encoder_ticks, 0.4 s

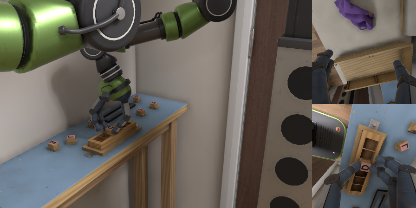R joints -39 13 64 11 -107 16, 387 56 49, 11 10 -99, 92 38 14, 23, tips 0 -15 147, 12 33 147, -12 18 148. L joints 77 25 73 42 -99 90, 281 728 219, 4 2 -100, 94 -33 3, 126, tips 0 75 145, 12 -74 147, -12 -74 147. Torso joints 809. Base. Camera -194 788 484, 47 -80 -37, -86 -51 0
1605,2193,2779,2176,829,2227,23,0,-15,147,12,33,147,-12,18,148,2921,2336,2881,2530,921,3070,126,0,75,145,12,-74,147,-12,-74,147,809,0,0,2048

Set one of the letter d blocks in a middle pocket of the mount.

1605,2193,2779,2177,829,2227,27,0,-18,147,12,36,147,-12,20,148,2921,2336,2880,2530,921,3070,126,0,75,145,12,-74,147,-12,-74,147,809,0,0,2048
